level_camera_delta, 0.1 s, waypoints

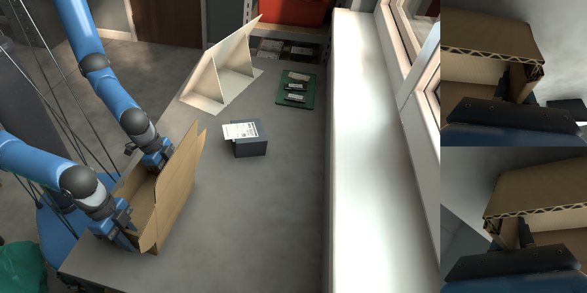R -228 713 359, 38 91 -18, 33 5 94, 23. L -143 713 586, 40 91 -10, 35 -5 94, 21. Base. Camera 738, 0 71 71, 100 0 0

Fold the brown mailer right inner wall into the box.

R503509499499501499491 L501508500501499498499 B500500499
